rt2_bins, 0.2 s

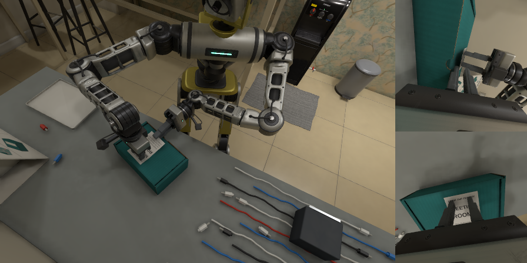R 423 -274 938, 1 0 -100, -67 -74 0, 30. L 353 -215 942, 72 -65 -24, 17 -16 97, 12. Base. Camera 750 -112 1579, -56 6 -83, -1 100 8

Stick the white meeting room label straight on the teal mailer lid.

0 128 128 128 128 128 128 186 128 127 129 128 128 128 227 128 128 128
